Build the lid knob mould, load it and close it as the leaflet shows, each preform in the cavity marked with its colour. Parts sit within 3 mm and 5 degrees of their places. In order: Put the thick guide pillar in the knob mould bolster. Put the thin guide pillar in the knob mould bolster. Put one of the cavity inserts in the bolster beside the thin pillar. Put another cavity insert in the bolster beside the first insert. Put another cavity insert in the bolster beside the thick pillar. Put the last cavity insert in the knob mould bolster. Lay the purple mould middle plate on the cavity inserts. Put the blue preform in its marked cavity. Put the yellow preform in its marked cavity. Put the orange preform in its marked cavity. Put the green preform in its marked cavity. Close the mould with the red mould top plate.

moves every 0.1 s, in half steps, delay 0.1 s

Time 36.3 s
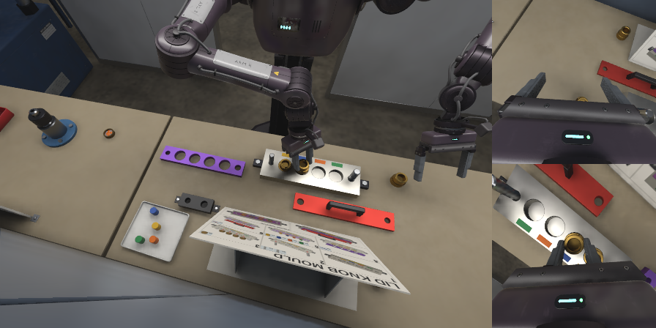C562 R541674343517594470413500451038e459588375 L629656322505574433400500493110e664560419

R499514504
R499512502
R499510502
hold
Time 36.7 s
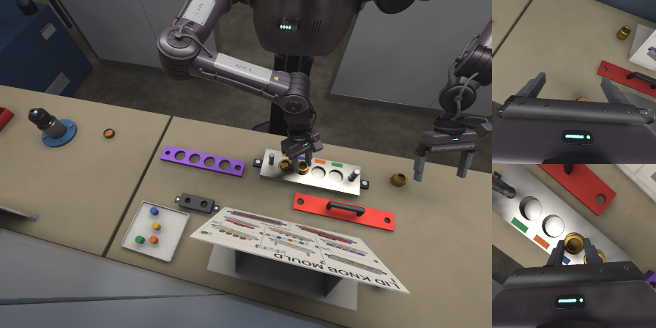C562 R541678343517594470413500451038e459590375 L629656322505574433400500493110e664560419

hold
R499498502500500500510
R499498502500500500507
hold
hold
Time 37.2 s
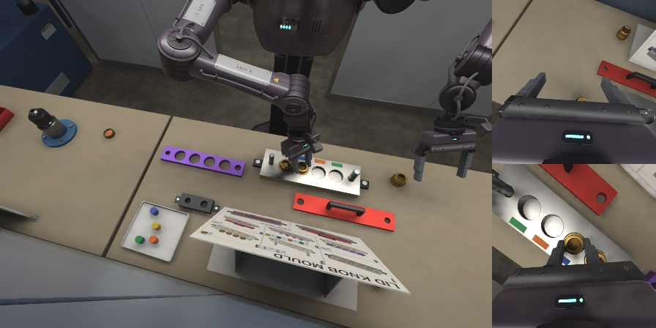C562 R541679343517594470413500451038e460590375 L629656322505574433400500493110e664560419

hold
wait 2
R497488503 L496502507502498501500
R495474503 L492510510508496500460
R485454504498504501500 L486520516515494500460
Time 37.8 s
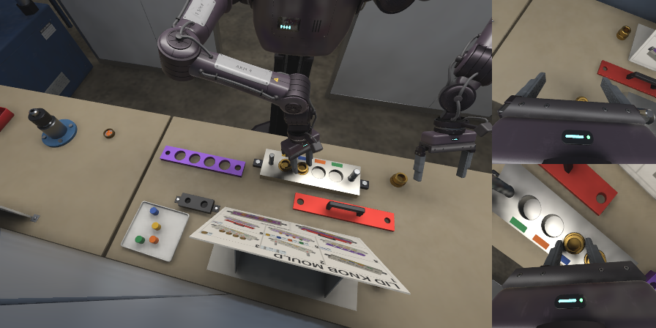C562 R541678343517594470413500451045e459590375 L629656322505575434400500492110e664560419

R469438508498510499500 L481530522521490503460
R441440513498514499500 L478536528526488504500
R416452518498518499525 L476540533530488505460
R404464519498520499500 L475538531530486505469
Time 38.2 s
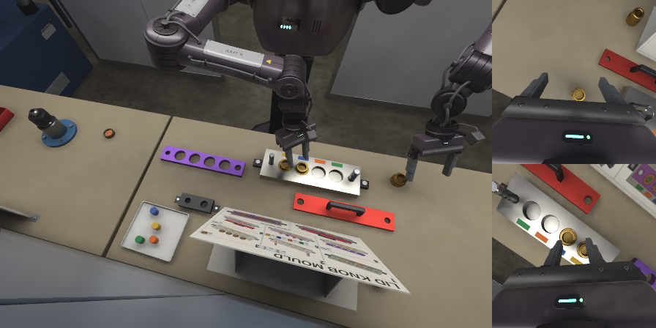C562 R534666344515593467410500457045e452584378 L626663326507584447401499486093e667571414

R402472519496522499500 L477538531526488504500
R400480520496522499500e424484559 L482534525521490503500
R398484522498520499500 L487526520517492504500
R398486522498522499500 L491518515513496503500
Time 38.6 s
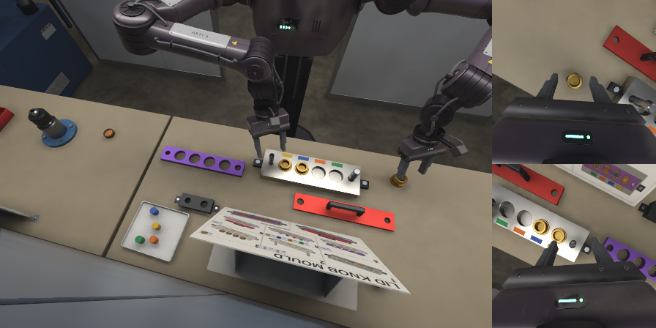C562 R509660349510592462403500474070e430580394 L620672332508594467403499476062e666597407

R398488520496522499500 L494510510506498500500
R396492521496522501500 L497506505502498499500
R396494521496522501500
R396494521496522501500
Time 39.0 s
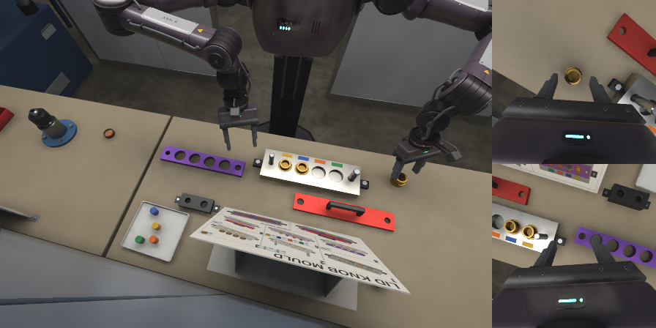C562 R489657353505591458401500489070e419581408 L619675334507596471403500474062e665600406

R396494523496520501500
R396494523496520501500e469510605
R398496522496522501500e483508602
R398496520496522501500
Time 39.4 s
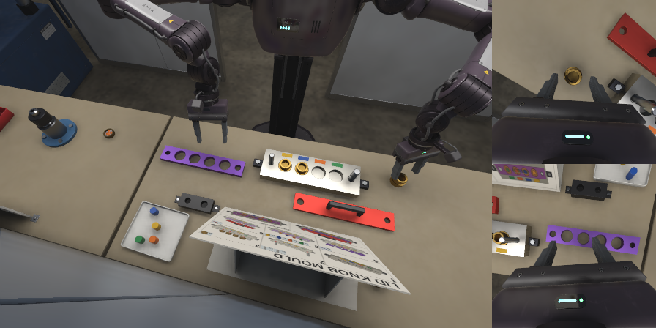C562 R466656357498590456400500505070e409584432 L619675334508596471403500474062e665600406

R396496521496522501500
R396494521496522501500
R398494522496522501500
R402494521496522501500
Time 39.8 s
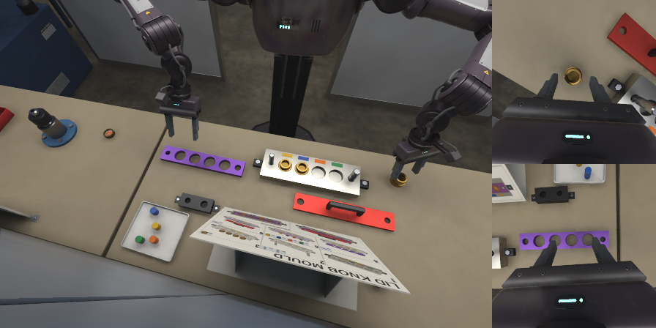C562 R443655361490588454402500522070e409586454 L619675334508596471403500474062e665600406

R410496519496520501500e514514554 L501498502
R425496515496516501500
R441496513498512501500
R461498510499508502500
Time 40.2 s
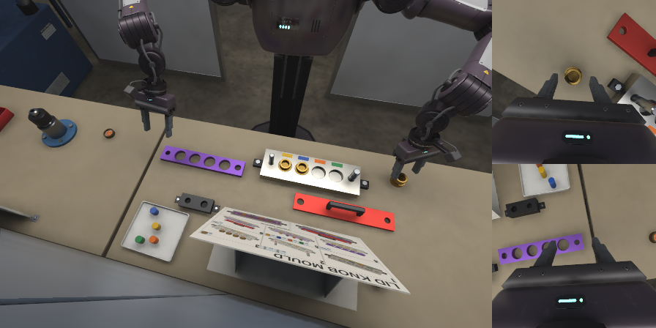C562 R423655365483587453407501536070e411589468 L619675334508596471403500474062e665600406

R477496506499506502500
hold
R499498502
hold
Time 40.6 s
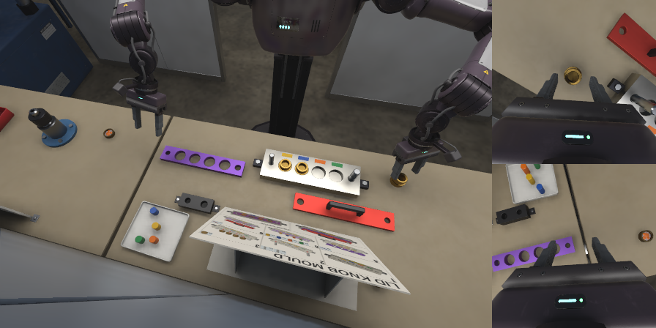C562 R417654367480586454409500541070e412589470 L619675334508596471403500474062e665600406

hold
hold
hold
L503500503
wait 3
L502506499
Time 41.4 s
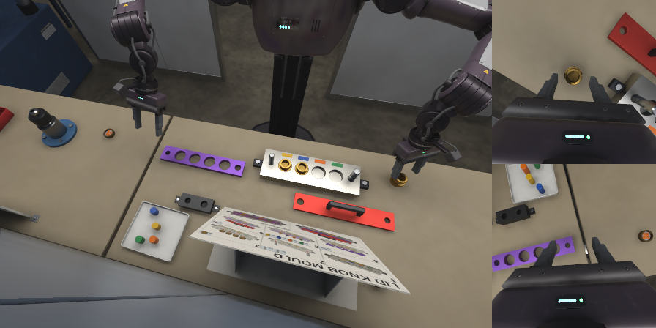C562 R417654367480586454409500541070e412589470 L619675334508596471403500474062e665600406

L504514499
L504524499
L502530499
L501524502500500500500
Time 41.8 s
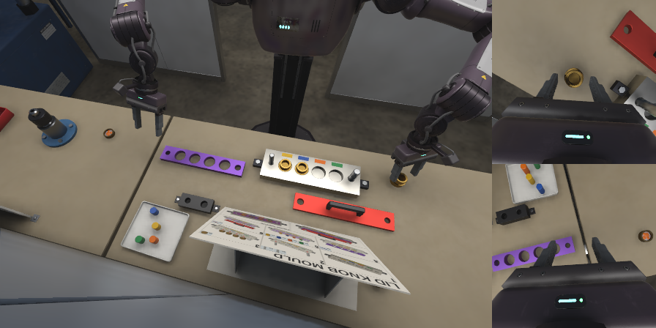C562 R417654367480586454409500541070e412589470 L620679333508596472403500474062e665601406

L501514502500500500468
L501508502
L501504504
hold
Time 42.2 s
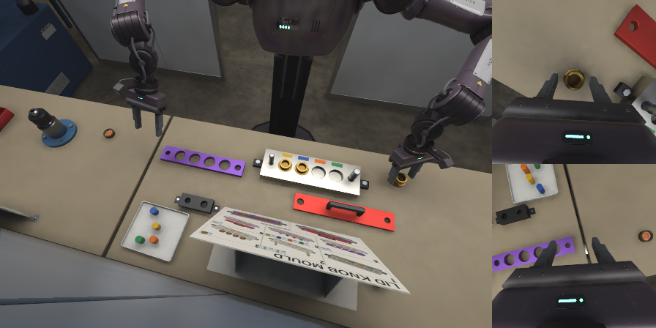C562 R417654367480586454409500541070e412589470 L620682333508596472403500474062e664603406

hold
hold
hold
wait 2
L500488500500500500490
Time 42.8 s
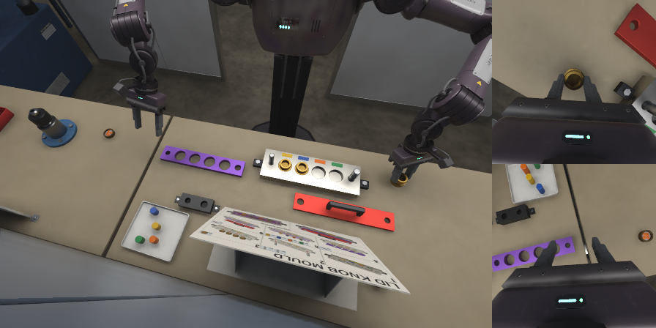C562 R417654367480586454409500541070e412589470 L620682333508596472403500474037e665603406

L500472500
L498448501
L497432503e502478491
L495440503e502482491
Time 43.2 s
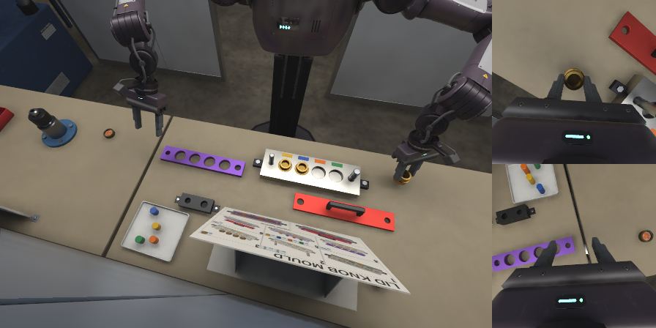C562 R417654366480586454409500541070e412589470 L619675333507596472403500474037e665601406

L493460504e500492492
L494472502e500498492
L494472500498500499500e497494488
L492472502e499484490
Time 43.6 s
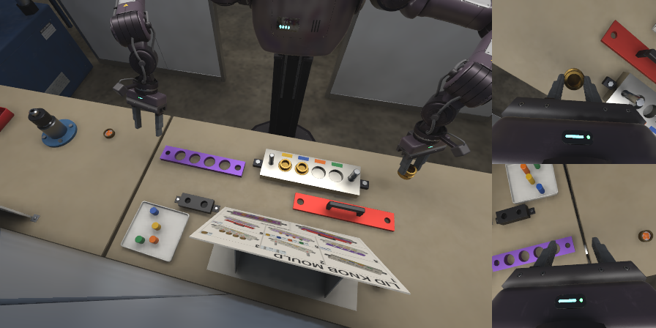C562 R417654367480586454409500541070e412589470 L618666333508596472403500474037e665598404

L492470502498502501500e500474492
L492470502e499472490
L488474503498500501500e499478488
L482478503496500499500e495482483
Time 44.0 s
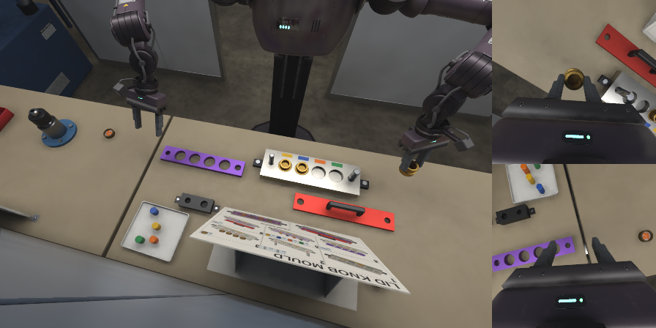C562 R417654367480586454409500541070e412589470 L616661333508595471403500475037e665592402

Re498498494 L478480502e493480479
L475480500496500499500e494480477
Re498498494 L476480502e493478479
Re498500494 L478480504e491478480
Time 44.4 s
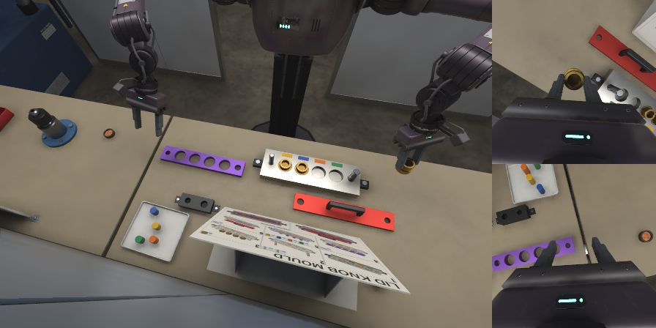C562 R417654366480586454409500541070e412589470 L611657333508594468403500475037e664588399

Re497500497 L474480503496500499500e490478476
L449486503493500498500e475474453
L416492503493502498500e458466424
L399496508498502501500e437458409
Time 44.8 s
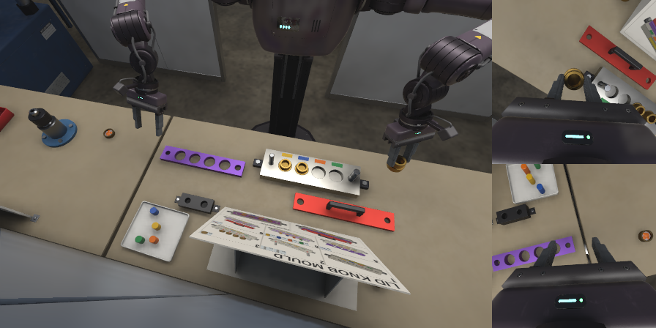C562 R417654367480586454409500541070e412589470 L602654334509593465403500475037e661583392

L397498508502502501500e421444411
L399506510507502502500e413440419
L406514510511502503500e406440432
L426536511509500504500e416460447
